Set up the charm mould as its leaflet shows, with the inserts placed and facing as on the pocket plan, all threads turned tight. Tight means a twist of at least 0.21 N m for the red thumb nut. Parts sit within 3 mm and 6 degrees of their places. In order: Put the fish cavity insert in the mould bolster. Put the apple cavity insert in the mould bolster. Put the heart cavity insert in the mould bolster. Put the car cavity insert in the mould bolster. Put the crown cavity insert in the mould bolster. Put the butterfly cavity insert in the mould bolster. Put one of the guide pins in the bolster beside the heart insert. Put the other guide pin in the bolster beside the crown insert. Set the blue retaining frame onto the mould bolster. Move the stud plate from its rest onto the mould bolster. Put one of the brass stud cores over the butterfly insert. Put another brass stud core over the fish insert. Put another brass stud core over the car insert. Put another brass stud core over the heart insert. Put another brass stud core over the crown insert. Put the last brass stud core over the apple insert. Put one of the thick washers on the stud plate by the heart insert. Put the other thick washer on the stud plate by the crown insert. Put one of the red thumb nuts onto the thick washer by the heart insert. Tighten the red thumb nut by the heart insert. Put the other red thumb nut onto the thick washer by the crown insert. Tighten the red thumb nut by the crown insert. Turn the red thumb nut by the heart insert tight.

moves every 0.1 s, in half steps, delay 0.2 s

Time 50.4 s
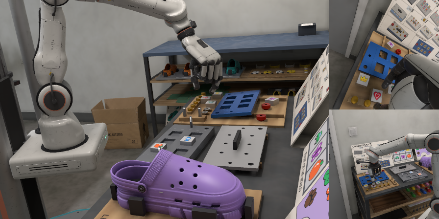C519 R529590571485598510578518440023t521535676i521599678m509562605r486557594l470556584e414490554

R498500499491556498500
R498500499491556498500
R498502499491556498500
R498500499491554498500
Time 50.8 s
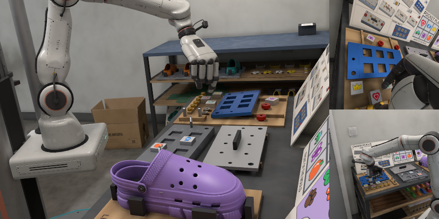C519 R529590571492599509542511410023t521535676i521599678m509562605r486557594l470556584e423493559

R497500500493554499500
R497502500493554499500
R498502499493552499500
R498504499494546498500
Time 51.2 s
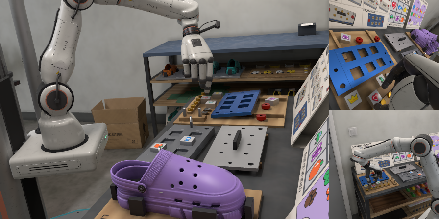C519 R529590570497600505507505400023t521535676i521599678m509562605r486557594l470556584e431496563

R498510499496532499500
R500516497497518500500
R500512497
hold
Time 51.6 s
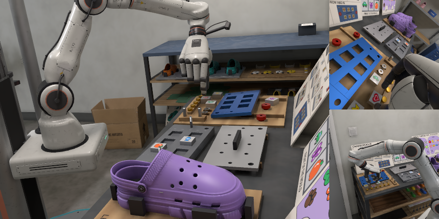C519 R529591570501600501474501403023t521535676i521599678m509562605r486557594l470556584e439501566

hold
R498510499
R498522499
R498528499
